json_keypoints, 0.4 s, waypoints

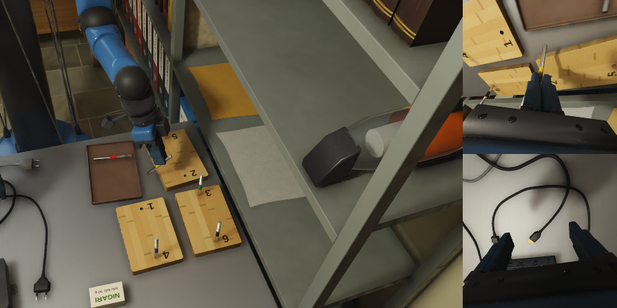R 558 -162 99, 0 0 -100, 0 100 0, 94. L 587 253 108, 26 21 -94, -84 53 -11, 7. Camera 1306 -16 1035, -55 36 -76, 42 90 12
{"right": {"points": [558.2, -161.9, 219.4, 558.1, -218.9, 99.4, 558.1, -104.9, 99.4]}, "left": {"points": [556.5, 227.9, 221.4, 576.0, 260.1, 106.7, 598.4, 245.9, 109.6]}}

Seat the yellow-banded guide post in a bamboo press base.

{"right": {"points": [558.0, -162.0, 219.4, 557.9, -219.0, 99.4, 557.9, -105.0, 99.4]}, "left": {"points": [539.4, 237.7, 211.4, 579.9, 293.0, 112.5, 595.6, 280.7, 114.0]}}
